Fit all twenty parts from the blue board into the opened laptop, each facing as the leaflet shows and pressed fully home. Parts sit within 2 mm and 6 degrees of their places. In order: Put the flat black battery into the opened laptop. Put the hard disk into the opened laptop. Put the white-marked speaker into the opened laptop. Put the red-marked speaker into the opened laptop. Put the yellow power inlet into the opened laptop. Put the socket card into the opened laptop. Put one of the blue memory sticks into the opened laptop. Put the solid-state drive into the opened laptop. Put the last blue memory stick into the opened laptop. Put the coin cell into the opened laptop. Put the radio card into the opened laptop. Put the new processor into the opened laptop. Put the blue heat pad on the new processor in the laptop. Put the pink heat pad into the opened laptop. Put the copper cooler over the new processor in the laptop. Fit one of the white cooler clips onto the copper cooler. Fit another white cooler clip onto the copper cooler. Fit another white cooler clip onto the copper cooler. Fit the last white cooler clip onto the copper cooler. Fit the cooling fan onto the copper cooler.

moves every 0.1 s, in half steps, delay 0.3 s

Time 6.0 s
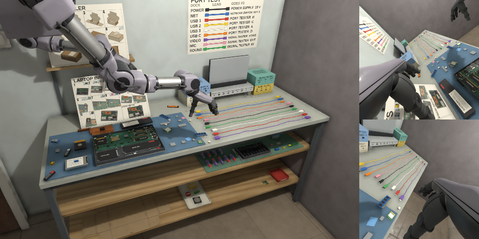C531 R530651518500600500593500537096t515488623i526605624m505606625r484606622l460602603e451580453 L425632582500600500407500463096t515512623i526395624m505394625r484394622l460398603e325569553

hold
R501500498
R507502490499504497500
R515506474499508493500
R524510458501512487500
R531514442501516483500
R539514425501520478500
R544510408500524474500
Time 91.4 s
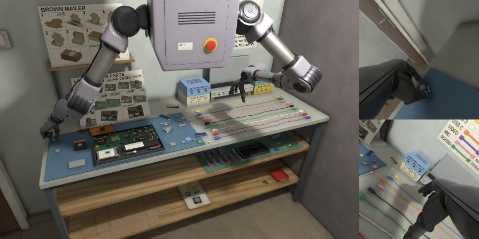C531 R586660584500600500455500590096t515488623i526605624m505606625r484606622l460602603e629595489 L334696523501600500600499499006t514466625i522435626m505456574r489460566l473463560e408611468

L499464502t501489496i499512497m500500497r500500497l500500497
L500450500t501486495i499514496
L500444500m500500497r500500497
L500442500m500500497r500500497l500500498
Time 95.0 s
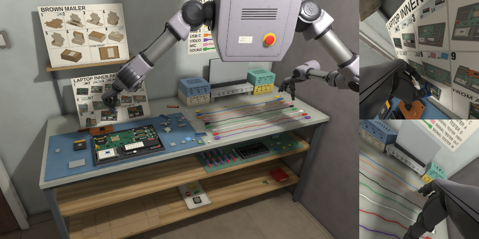C531 R661660592500600500472500596096t515488623i526605624m505606625r484606622l460602603e687595492 L402675575501600499598499482003t514462624i522435626m505455563r488457556l472460551e452597498

L524496495498528499500
L529498493498534499500
L528498495500536500500
L530500496500538500500
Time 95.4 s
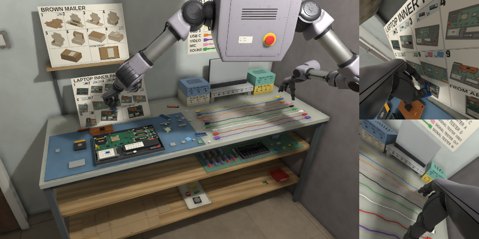C531 R661660592500600500472500596096t515488623i526605624m505606625r484606622l460602603e687595492 L406674575501600499595499470003t514462624i522435626m505455563r488457556l472460551e451593495

L531500494500538500500
L529500493500538500500
L531500494498538499500
L530500496498538499500
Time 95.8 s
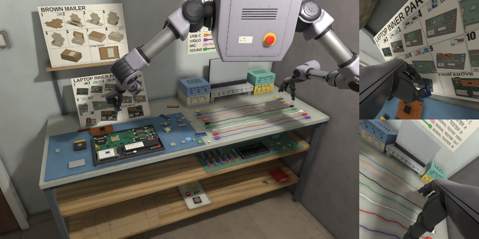C531 R661660592500600500472500596096t515488623i526605624m505606625r484606622l460602603e687595492 L412674574499600498583499445003t514462624i522435626m505455563r488457556l472460551e448587489

L530500496501538498500
L529500493500536500500
L529500493498536499500
L530500496499538497500
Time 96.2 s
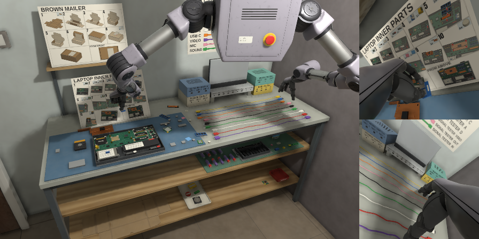C531 R661660592500600500472500596096t515488623i526605624m505606625r484606622l460602603e687595492 L419674573499600498564499423003t514462624i522435626m505455563r488457556l472460551e445581486

L530500496499538497500
L531500494500536500500
L531500494500538500500
L529500493498538499500
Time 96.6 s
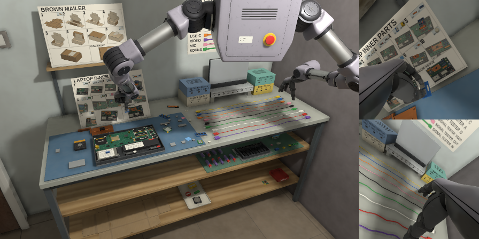C531 R661660592500600500472500596096t515488623i526605624m505606625r484606622l460602603e687595492 L425674571498600497540498409003t514462624i522435626m505455563r488457556l472460551e443576485

L528500495498538499500
L530500496498536499500
L531500494499536497500
L531500494499538497500
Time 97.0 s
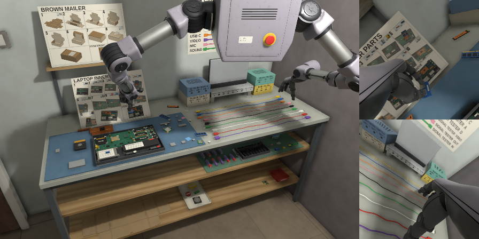C531 R661660592500600500472500596096t515488623i526605624m505606625r484606622l460602603e687595492 L432674570497600497513497401003t514462624i522435626m505455563r488457556l472460551e442573485

L529500493498538499500
L530498496498538499500
L531498494498538499500
L531500494498538499500
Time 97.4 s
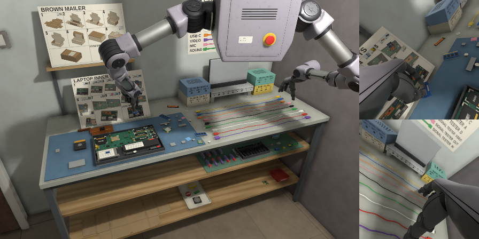C531 R661660592500600500472500596096t515488623i526605624m505606625r484606622l460602603e687595492 L438674568497600497486496401003t514462624i522435626m505455563r488457556l472460551e440570487

L529500493498538499500
L528498495498538499500
L525498491497538501500
L523500488498540499500
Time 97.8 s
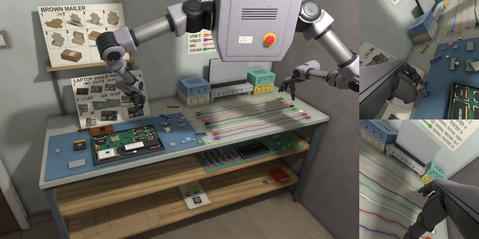C531 R661660592500600500472500596096t515488623i526605624m505606625r484606622l460602603e687595492 L445674567497600497459496409003t514462624i522435626m505455563r488457556l472460551e436564494

L519500482496538498500
L516496483498538499500
L515498480498538499500
L513500480496540498500
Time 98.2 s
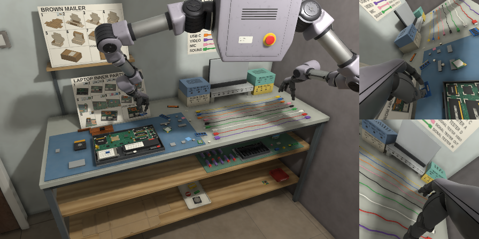C531 R661660592500600500472500596096t515488623i526605624m505606625r484606622l460602603e687595492 L450674565496600497435495424003t514462624i522435626m505455563r488457556l472460551e432558502

L513500480496540498500
L511500479498538499500
L511500479498536499500
L512500477498536499500
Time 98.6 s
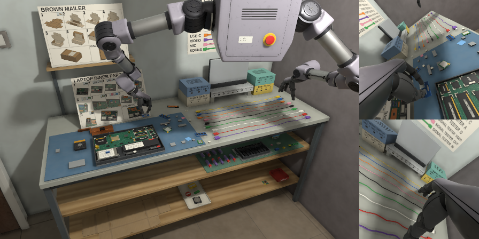C531 R661660592500600500472500596096t515488623i526605624m505606625r484606622l460602603e687595492 L453674560495600497416495446003t514462624i522435626m505455563r488457556l472460551e432559503

L513500480498538499500
L513500480496538498500
L513500480496536498500
L513500480498538499500
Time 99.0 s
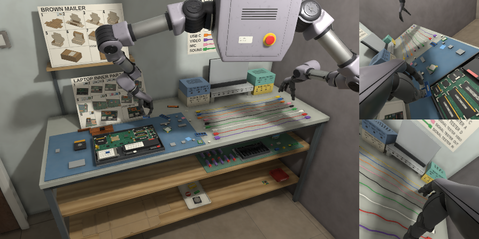C531 R661660592500600500472500596096t515488623i526605624m505606625r484606622l460602603e687595492 L455674556495600498404495471003t514462624i522435626m505455563r488457556l472460551e433562501

L513500480498538499500
L513500480498538499500
L513500480499536497500
L513498480498536499500
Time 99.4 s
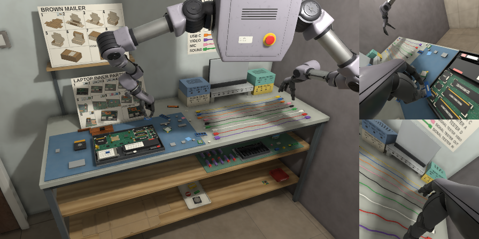C531 R661660592500600500472500596096t515488623i526605624m505606625r484606622l460602603e687595492 L458674551495600498400495499003t514462624i522435626m505455563r488457556l472460551e436568499

L512498481498534499500
L507500488498522499500
hold
hold
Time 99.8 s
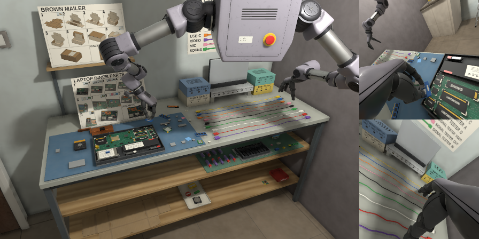C531 R661660592500600500472500596096t515488623i526605624m505606625r484606622l460602603e687595492 L461674547496600498403496525003t514462624i522435626m505455563r488457556l472460551e438573496

L500500500
hold
L504500495500508500500
L508500486498524499500
L512500481498534499500
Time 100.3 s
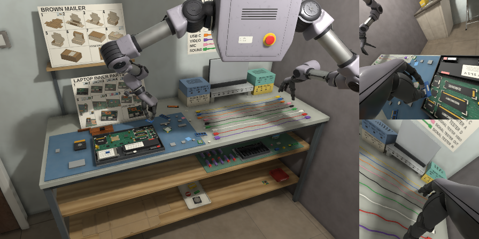C531 R661660592500600500472500596096t515488623i526605624m505606625r484606622l460602603e687595492 L461674546496600498404497529003t514462624i522435626m505455563r488457556l472460551e439574496

L513500480498538499500
L513500480498538499500
L513500480498538499500
L514500478498538499500
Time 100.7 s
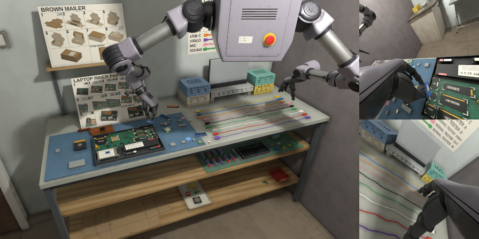C531 R661660592500600500472500596096t515488623i526605624m505606625r484606622l460602603e687595492 L463674543496600498411497546003t514462624i522435626m505455563r488457556l472460551e442580493

L513500480498536499500
L512502481498536499500
L512506483498532499500
L508518486498524499500
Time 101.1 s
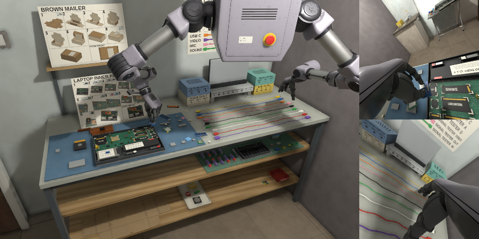C531 R661660592500600500472500596096t515488623i526605624m505606625r484606622l460602603e687595492 L466674539497600498428499569003t514462624i522435626m505455563r488457556l472460551e448587489

L503532493497514501500
L503542497497508501500
L503548499
L501544498
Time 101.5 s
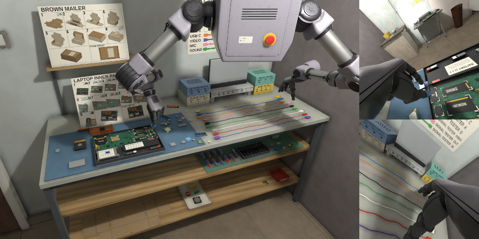C531 R661660592500600500472500596096t515488623i526605624m505606625r484606622l460602603e687595492 L468677535497600498444500583003t514462624i522435626m505455563r488457556l472460551e458598486

L500532500
L500518500
hold
hold
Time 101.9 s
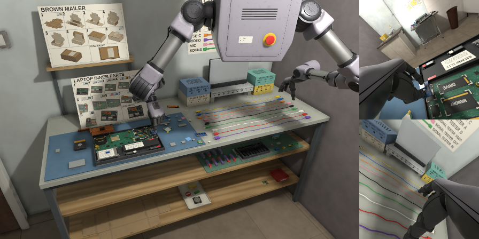C531 R661660592500600500472500596096t515488623i526605624m505606625r484606622l460602603e687595492 L468686535497600497446501584003t514462624i522435626m505455563r488457556l472460551e468607487

hold
hold
hold
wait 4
L498500499
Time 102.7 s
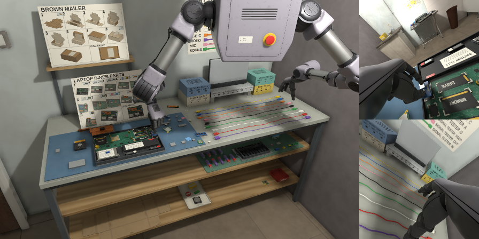C531 R661660592500600500472500596096t515488623i526605624m505606625r484606622l460602603e687595492 L468688535497600497446501584003t514462624i522435626m505455563r488457556l472460551e469607487

hold
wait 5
L502504501t502489496i499512496
L502508501t502490497i499510497
L502512501501502498500t502491497i499509497
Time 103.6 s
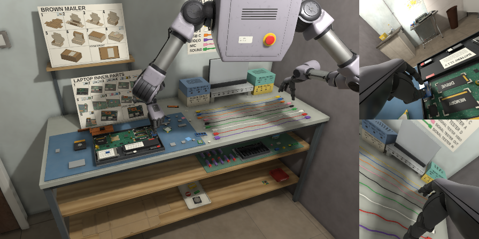C531 R661660592500600500472500596096t515488623i526605624m505606625r484606622l460602603e687595492 L468688535497600497445501584003t514462624i522435626m505455563r488457556l472460551e468607487

L502512501t502492498
L502512501i499508498
L502510501t502493498m500500501r500500501l500500501
L499510502i500507498r500501501
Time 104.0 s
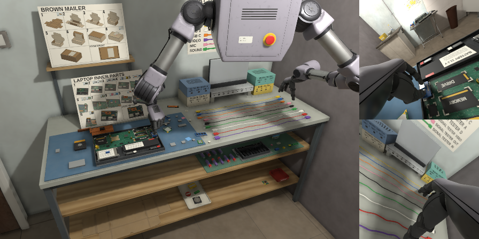C531 R661660592500600500472500596096t515488623i526605624m505606625r484606622l460602603e687595492 L468690535498600497446501584003t514463624i522435626m505455563r488457556l472460551e471609488

L497508501m500500502
L500506500r500501501
L500506500l500501501
Li499507498r500500501
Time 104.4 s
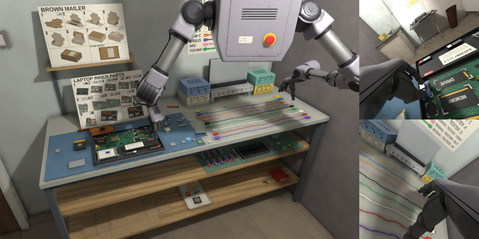C531 R661660592500600500472500596096t515488623i526605624m505606625r484606622l460602603e687595492 L468692535498600497446501584003t514462625i522435626m505455564r488458557l472460552e472610489

Lm500501501
L500502500t501494498
L500498500
L500496500
L500494500
L500490500
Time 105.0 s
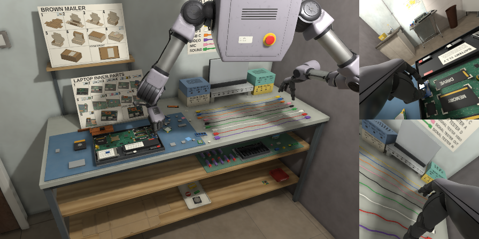C531 R661660592500600500472500596096t515488623i526605624m505606625r484606622l460602603e687595492 L468692535497600497446501584002t514462624i522435626m505456566r488458558l473461553e472610489

L501492498t501497499i500503499
L501496498
Lt500507502i500496502m500500509r500502508l500501507
Li500499502
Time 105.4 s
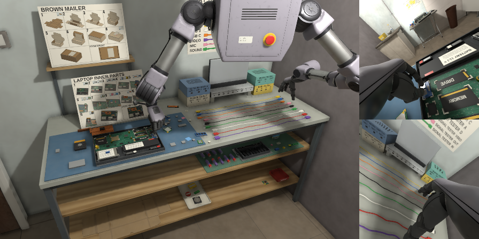C531 R661660592500600500472500596096t515488623i526605624m505606625r484606622l460602603e687595492 L468690535497600497446501584000t515457623i522441624m505456566r488458558l473461553e471609488

Li500501501m500500507
Lt500502500
Li500503500
hold
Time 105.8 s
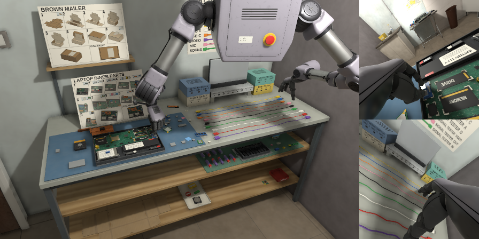C531 R661660592500600500472500596096t515488623i526605624m505606625r484606622l460602603e687595492 L468690535497600497446501584000t515463625i522440626m505456574r489460566l473462559e471609488

hold
L498496504500498500500t500505500i500497500
L501494509500494500500t500507500i501494500
L501494518502484501500
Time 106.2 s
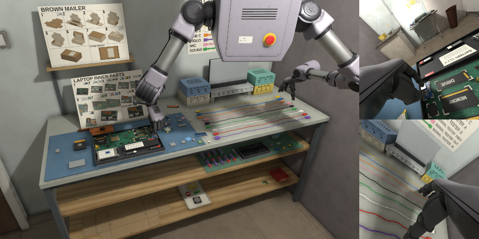C531 R661660592500600500472500596096t515488623i526605624m505606625r484606622l460602603e687595492 L468690535497600497446501584000t515464624i521442626m505457574r489460566l473462560e471609488

L502494525501474503500
L502496531499466502500
L504498537500464500500
L503500538502462501500
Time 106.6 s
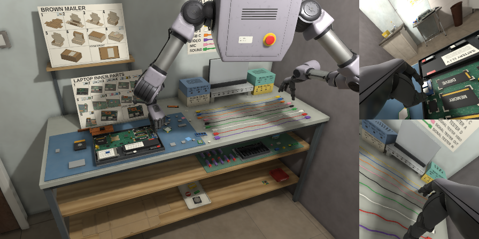C531 R661660592500600500472500596096t515488623i526605624m505606625r484606622l460602603e687595492 L469689539497600498437500578009t515470624i522437626m505457574r489460566l473462560e468608490

L504500537502462501500
L504500537503462499500
L503500538503462499500
L501500538502462501500
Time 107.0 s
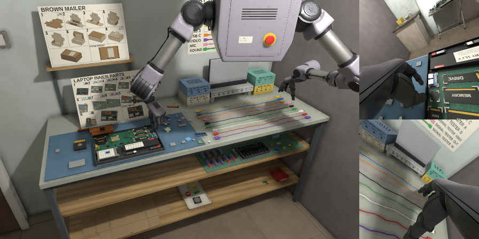C531 R661660592500600500472500596096t515488623i526605624m505606625r484606622l460602603e687595492 L470689546497600497418499558009t515471624i522436626m505457574r489460566l473462560e465607494

L504500537502462501500
L504500537502464501500
L503500538502462501500
L503500538502462501500
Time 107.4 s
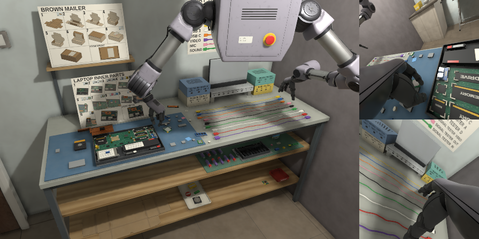C531 R661660592500600500472500596096t515488623i526605624m505606625r484606622l460602603e687595492 L470689555497600497405498532009t515471624i522436626m505457574r489460566l473462560e462605496

L504500537500462500500
L505500535503464499500
L504500537503464499500
L502500536502462501500
